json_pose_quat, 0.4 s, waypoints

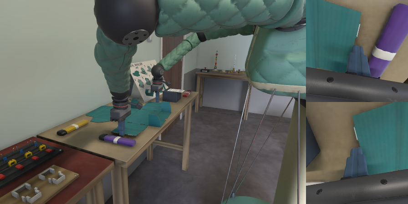R 687 -282 801, 0 -1 -100, 1 100 -1, 0. L 692 251 801, 0 2 -100, 1 100 2, 0. Base. Camera 296 978 1202, 31 -90 -30, -95 -32 0
{"right": {"position": [0.687, -0.282, 0.801], "rotation": [0.001, -0.007, -1.000, 0.007], "gripper": 0.000}, "left": {"position": [0.692, 0.251, 0.801], "rotation": [0.002, -0.003, -1.000, -0.008], "gripper": 0.000}, "base": [0.000, 0.000, 0.000]}

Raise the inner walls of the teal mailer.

{"right": {"position": [0.686, -0.259, 0.840], "rotation": [0.001, -0.005, -1.000, 0.001]}, "left": {"position": [0.690, 0.228, 0.839], "rotation": [0.002, -0.005, -1.000, -0.001]}}
